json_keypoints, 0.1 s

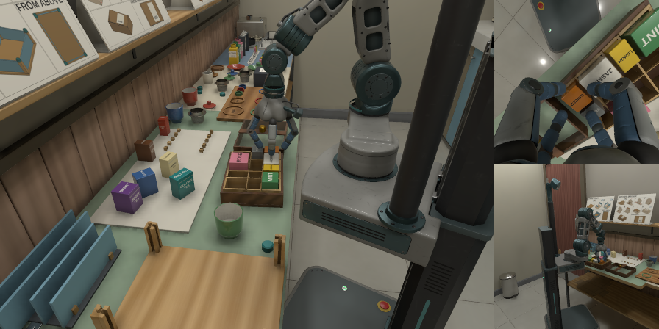R 351 -43 96, 2 0 -100, 89 46 2, 56, tips 0 -38 158, 37 0 157, 0 37 157, -37 0 158. Base. Camera -85 760 600, 47 -70 -54, -84 -54 -2
{"arm": {"points": [348.7, -43.3, 216.0, 317.3, -60.3, 95.4, 384.3, -25.3, 96.7], "thumb": [0.0, -37.6, 157.8], "index": [37.0, 0.0, 157.4], "middle": [0.0, 36.9, 157.1], "ring": [-36.8, 0.0, 157.6]}, "base": [0.0, 0.0, 0.000]}

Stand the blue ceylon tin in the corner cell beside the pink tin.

{"arm": {"points": [354.9, -35.2, 221.9, 320.6, -54.1, 101.2, 393.3, -15.3, 102.7], "thumb": [0.0, -42.6, 157.8], "index": [43.0, 0.0, 157.4], "middle": [0.0, 43.0, 157.1], "ring": [-42.8, 0.0, 157.6]}}
